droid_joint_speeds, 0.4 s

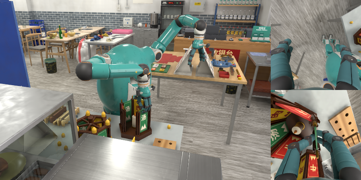R joints 96 71 -76 129 94 -82 78, 370 -175 177, 6 0 -100, 100 0 6, 0, tips 0 -8 145, 12 7 146, -12 7 146. L joints 6 136 21 109 -43 86 -60, 340 328 370, 0 0 -100, 0 -100 0, 126, tips 0 75 145, 12 -74 147, -12 -74 147. Torso joints 473. Base. Camera 1156 -902 756, -70 59 -39, 64 76 0

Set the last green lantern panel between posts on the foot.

[-0.02, -0.01, -0.01, 0.00, -0.03, 0.01, 0.00, 1.00, 0.000, -0.054, 0.038, 0.000, 0.050, 0.034, 0.000, 0.045, 0.027, 0.00, 0.00, 0.00, 0.00, 0.00, 0.00, 0.00, 0.00, 0.000, 0.000, 0.000, 0.000, 0.000, 0.000, 0.000, 0.000, 0.000, 0.000, 0.000, 0.000, 0.000]
